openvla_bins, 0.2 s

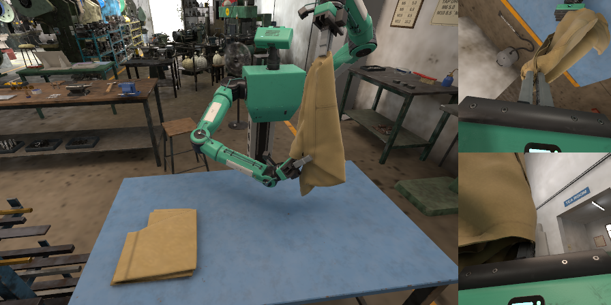R 282 18 794, 51 -40 -76, -63 43 -65, 4. L 285 -297 677, -16 99 3, 74 10 67, 6. Base. Camera 1564, -1 -84 -54

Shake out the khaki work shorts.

128 128 128 128 128 128 12 128 128 128 128 128 128 13 128 128 128
